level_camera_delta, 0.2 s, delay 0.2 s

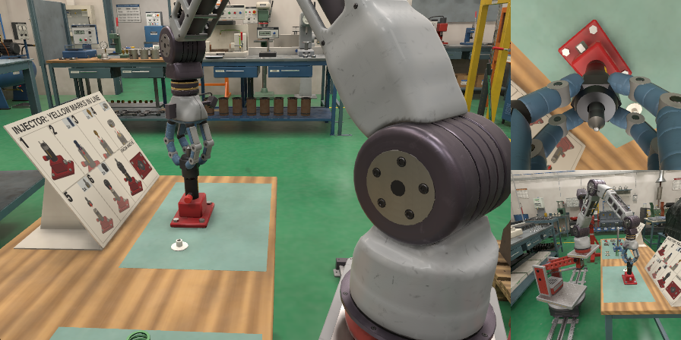R -156 284 856, -1 100 0, 77 1 -63, 20, tips 18 -18 146, 18 19 146, -18 19 146, -18 -18 146. Base. Camera 432, 0 34 94, 100 1 0

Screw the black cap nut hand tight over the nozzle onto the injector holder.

R500500500500500499504t500497500i500503500m500502500r500498500 B500500500
